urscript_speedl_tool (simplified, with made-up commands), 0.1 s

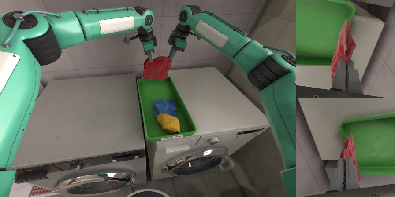R 127 311 635, -22 96 16, 16 20 -97, 2. L 12 314 620, 17 96 22, -17 -19 97, 2. Base. Head 0 45. Camera 509, 0 71 70, 100 0 0

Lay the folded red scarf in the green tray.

right: speedl(in_tool([-0.011, -0.018, 0.077, 0.01, 0.06, 0.06]), a=5)
right: rq_move(255)
left: speedl(in_tool([0.051, 0.025, 0.064, 0.00, 0.00, 0.00]), a=5)
left: rq_move(255)
set_base([0.000, 0.000, 0.00])
set_head([0.00, 0.00])
